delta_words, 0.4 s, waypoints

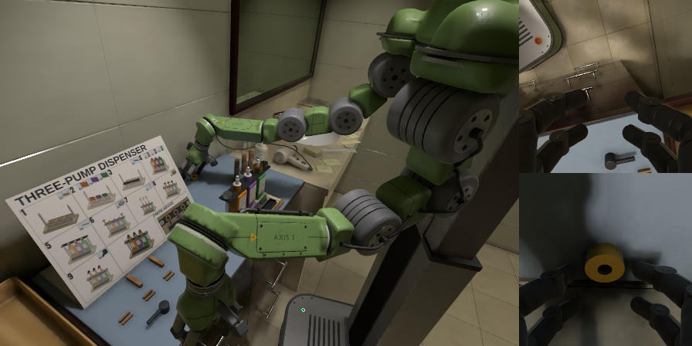R -246 608 950, -36 92 15, -40 0 -92, 49, tips 19 -32 146, 18 33 146, -18 32 146, -18 -32 146. L -54 518 260, 0 100 0, -71 0 -70, 33, tips 18 25 147, 18 -25 146, -18 -25 147, -18 25 146. Base. Camera 650, 4 52 85, 100 -8 0

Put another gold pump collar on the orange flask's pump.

R down 8 tipaway 0 open 1t500500500i500500500m500500500r500500500 L right 0 open 1t500500500i500500500m500500500r500501500 B500500500
